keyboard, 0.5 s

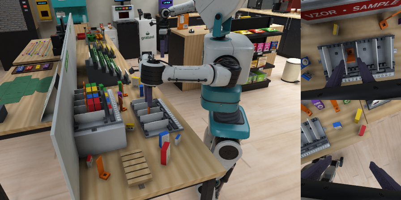R 84 414 1419, 0 100 0, 22 0 98, 128. L -27 578 1016, -1 100 0, -31 0 95, 42. Base. Camera 706, -1 49 87, 100 3 0

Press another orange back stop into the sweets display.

L> a19 r26 s90 e6 z6
